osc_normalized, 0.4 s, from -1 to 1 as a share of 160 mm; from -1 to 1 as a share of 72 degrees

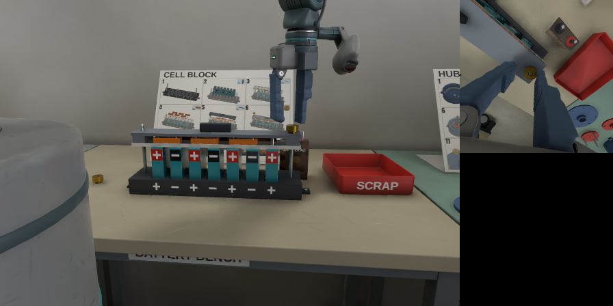R 407 -508 970, 0 0 -100, 18 -98 0, 37. Base. Camera -311 -275 1079, 96 -11 -25, -12 -99 -1

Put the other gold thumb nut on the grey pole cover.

[0.120, 0.496, 0.261, -0.002, -0.002, 0.473, 0.18, 0.000, 0.000, 0.000]
